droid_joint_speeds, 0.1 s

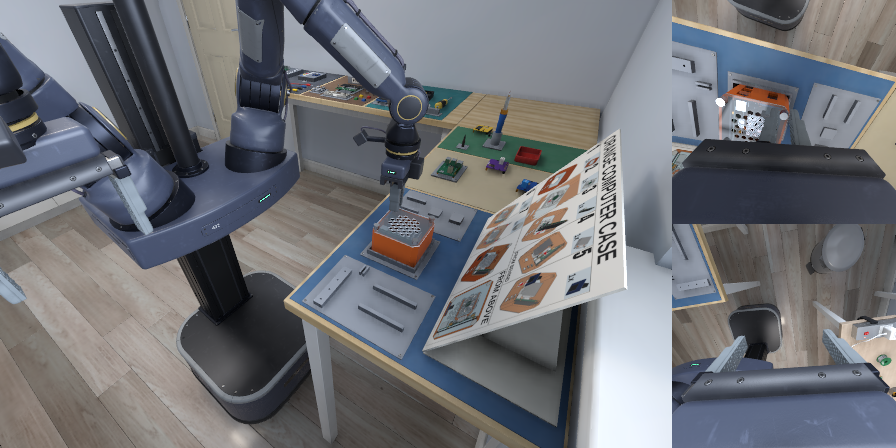R joints 5 1 2 108 -21 72 4, 363 -300 273, 0 0 -100, 0 -100 0, 110. L joints -43 57 -64 106 41 47 157, 455 211 83, 0 0 -100, -21 98 0, 16. Torso joints 532. Base. Camera 716 -312 484, -50 60 -62, 78 62 -4

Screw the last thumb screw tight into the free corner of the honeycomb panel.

[0.00, 0.00, 0.00, 0.00, 0.00, 0.00, 0.00, 0.00, 0.00, 0.00, 0.00, 0.00, 0.00, 0.00, 0.00, 0.93, 0.000, 0.000, 0.000, 0.00]
